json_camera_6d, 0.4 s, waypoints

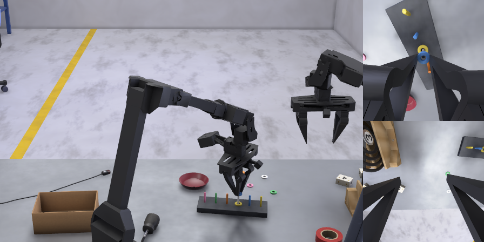R 346 42 1397, 1 92 39, -100 1 0, 66. L 143 177 1431, -2 92 40, -53 33 -78, 17. Camera 782, 0 -92 -39
{"right": {"position": [0.346, 0.042, 1.397], "rotation": [0.004, 0.390, -0.921, -1.000, 0.012, 0.001], "gripper": 0.066}, "left": {"position": [0.143, 0.177, 1.431], "rotation": [0.846, 0.224, -0.485, -0.534, 0.327, -0.780], "gripper": 0.017}}

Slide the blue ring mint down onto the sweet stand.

{"right": {"position": [0.347, 0.043, 1.397], "rotation": [0.003, 0.389, -0.921, -1.000, 0.013, 0.002], "gripper": 0.066}, "left": {"position": [0.143, 0.182, 1.433], "rotation": [0.846, 0.215, -0.487, -0.532, 0.320, -0.784], "gripper": 0.015}}
